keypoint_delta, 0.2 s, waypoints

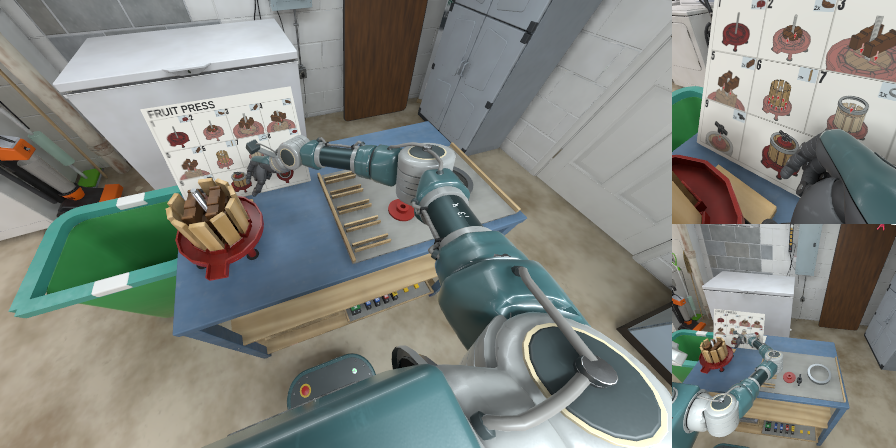R -268 515 502, -52 79 -32, -51 1 86, 28, tips 15 17 124, 15 77 126, 6 43 74, -10 40 66, -21 39 59. Base. Head -18 55. Camera 591, 0 82 57, 100 0 0

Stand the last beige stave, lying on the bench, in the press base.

R501527500495499504500499496t500500500i500500500m500500500r500500499l501499500 B500500500 E501500
